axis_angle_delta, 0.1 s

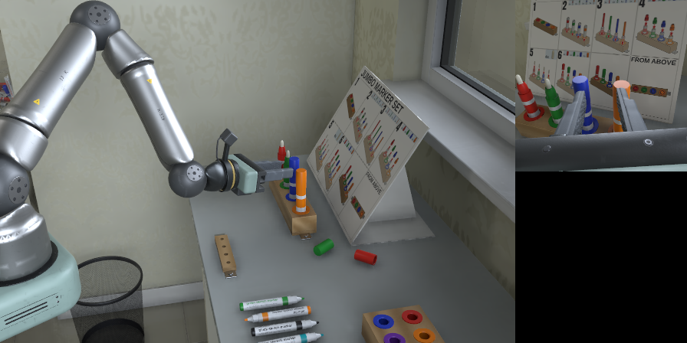R 592 -140 146, 97 -17 -17, -17 -99 3, 36. Base. Camera -209 -1051 763, 56 69 -46, 77 -64 -2

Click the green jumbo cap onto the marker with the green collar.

position: -2.8 -3.4 -0.7; rotation: 0.06 0.97 0.25 12.9
base: 0.0 0.0 0.0
